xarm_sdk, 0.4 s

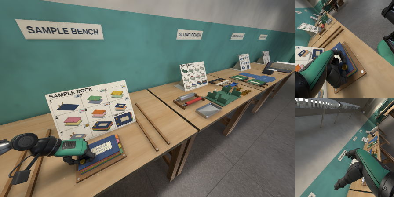R 202 -319 1459, 90 44 8, 41 -89 20, 96, tips 15 -12 123, 21 106 124, 4 106 125, -13 107 122, -28 104 102. L 390 244 866, 1 -1 -100, -35 94 -1, 9, tips 11 -30 106, 24 -64 108, 6 -45 69, -10 -41 62, -21 -40 56. Base. Camera 139 -9 1337, 85 -9 -53, -10 -100 1
right.set_servo_cartesian([202.4, -318.7, 1459.0, 68.1, -77.7, 137.4])
right.set_gripper_position(850)
right.move_thumb(15.0, -12.0, 123.1)
right.move_index(21.1, 105.6, 124.2)
right.move_middle(4.0, 106.3, 125.3)
right.move_ring(-12.5, 106.7, 121.6)
right.move_little(-28.1, 104.4, 102.2)
left.set_servo_cartesian([390.1, 244.4, 865.9, -179.3, 0.3, -159.6])
left.set_gripper_position(80)
left.move_thumb(10.6, -30.4, 106.2)
left.move_index(24.4, -64.2, 107.9)
left.move_middle(6.3, -44.6, 69.0)
left.move_ring(-9.7, -41.5, 62.1)
left.move_little(-21.0, -40.2, 56.0)
base.move(0.0, 0.0, 0.0)

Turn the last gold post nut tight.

right.set_servo_cartesian([202.4, -318.8, 1459.0, 68.1, -77.7, 137.4])
left.set_servo_cartesian([390.0, 244.3, 865.8, -179.3, 0.3, -159.6])
left.set_gripper_position(0)
left.move_thumb(18.9, -37.1, 104.2)
left.move_index(19.1, -55.5, 105.7)
left.move_middle(6.2, -44.6, 68.3)
left.move_ring(-9.8, -41.4, 61.4)
left.move_little(-21.3, -40.3, 55.2)
base.move(-0.2, 0.0, 0.0)
